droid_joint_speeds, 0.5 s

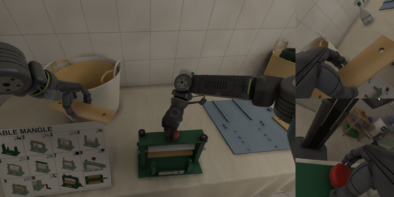R joints 101 36 -114 88 137 -80 -105, 453 -132 219, 0 0 -100, -82 58 0, 56, tips 12 5 104, 20 73 106, 6 73 105, -9 34 55, -18 33 50. L joints 135 62 -116 128 89 -62 46, 450 180 382, -1 -1 -100, -93 36 0, 47, tips 13 -10 104, 20 -70 106, 5 -70 105, -8 -36 47, -18 -35 43. Torso joints 746. Base. Camera 139 -6 663, 77 -6 -63, -7 -100 0

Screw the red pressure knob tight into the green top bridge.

[0.00, 0.01, 0.00, 0.01, 0.00, 0.02, 0.03, 0.45, 0.000, -0.001, 0.000, 0.000, -0.013, 0.000, 0.000, -0.007, 0.000, 0.000, 0.000, 0.000, 0.000, 0.000, 0.000, 0.00, 0.00, 0.00, 0.00, 0.00, 0.00, 0.00, 0.60, 0.000, 0.000, 0.000, 0.000, 0.000, 0.000, 0.000, 0.000, 0.000, 0.000, 0.000, 0.000, 0.000, 0.000, 0.000, 0.000, 0.000, 0.000, 0.000]
